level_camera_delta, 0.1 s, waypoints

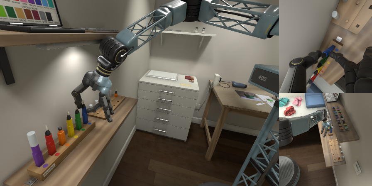R -218 327 547, -45 89 -4, 89 46 9, 22, tips 0 -24 176, 30 123 158, 0 22 178, -30 120 161. Base. Camera 443, 3 41 91, 100 -7 0

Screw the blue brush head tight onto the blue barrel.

R500500500501499500482t500508497i500493506m500487495r500496503 B500500501
